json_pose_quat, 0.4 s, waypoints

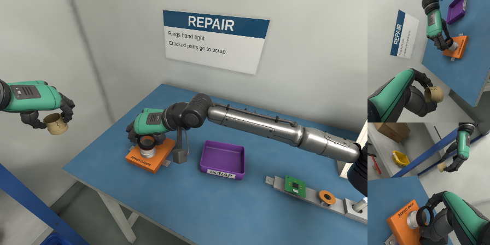R 529 123 83, 35 20 -91, 5 97 23, 50, tips 15 13 125, 24 78 125, 6 78 126, -10 42 56, -22 42 51. L 496 337 185, 36 33 -87, -68 73 0, 34, tips 15 -21 124, 24 -69 126, 6 -71 126, -10 -43 56, -22 -42 51. Base. Head 1 32. Camera 156 2 479, 75 2 -66, 2 -100 0
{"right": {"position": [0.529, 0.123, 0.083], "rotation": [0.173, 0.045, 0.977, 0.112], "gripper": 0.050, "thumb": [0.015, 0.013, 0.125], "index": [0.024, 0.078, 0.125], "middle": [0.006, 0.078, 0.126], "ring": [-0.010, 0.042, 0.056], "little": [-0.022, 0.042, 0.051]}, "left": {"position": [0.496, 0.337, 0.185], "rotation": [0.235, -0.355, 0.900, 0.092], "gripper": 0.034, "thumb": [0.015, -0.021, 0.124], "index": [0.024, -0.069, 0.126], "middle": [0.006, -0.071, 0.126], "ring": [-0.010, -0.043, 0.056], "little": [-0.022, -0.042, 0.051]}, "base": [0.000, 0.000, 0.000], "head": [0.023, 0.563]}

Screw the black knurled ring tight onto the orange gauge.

{"right": {"position": [0.528, 0.123, 0.077], "rotation": [0.184, 0.045, 0.973, 0.132], "gripper": 0.035, "thumb": [0.017, 0.046, 0.116], "index": [0.022, 0.061, 0.122], "middle": [0.006, 0.060, 0.120], "ring": [-0.010, 0.041, 0.057], "little": [-0.021, 0.041, 0.051]}, "left": {"gripper": 0.019, "thumb": [0.016, -0.037, 0.121], "index": [0.022, -0.060, 0.124], "middle": [0.006, -0.062, 0.124], "little": [-0.021, -0.041, 0.051]}, "head": [0.025, 0.563]}
